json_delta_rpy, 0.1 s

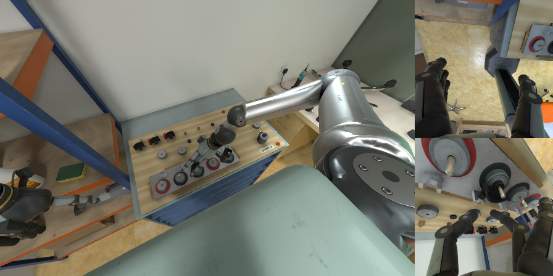R 429 -127 948, 28 41 -87, -63 76 16, 21, tips 0 -20 145, 23 96 134, 0 19 147, -23 98 133. L 347 312 1106, 0 0 -100, 0 -100 0, 126, tips 0 76 145, 23 -74 147, 0 -74 147, -23 -74 147. Base. Camera 119 -32 1550, 53 -25 -81, -43 -90 0

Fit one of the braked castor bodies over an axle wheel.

{"right": {"position": {"x": 20.6, "y": 4.4, "z": 0.5}, "rotation": {"roll": -0.2, "pitch": 0.3, "yaw": 0.0}, "ring": {"ring_x": 0.0, "ring_y": 1.3, "ring_z": -0.2}}}
